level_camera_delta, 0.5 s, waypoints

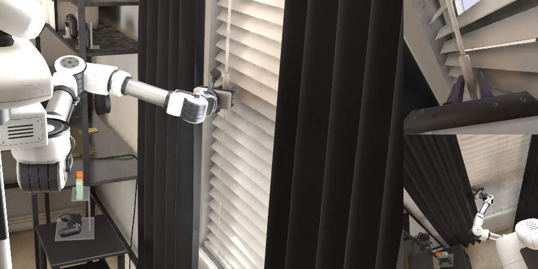R 94 496 1766, 43 0 90, 90 0 -43, 30. Camera 1742, 1 34 94, 100 -4 0

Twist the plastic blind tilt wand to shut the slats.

R501500499500506500479
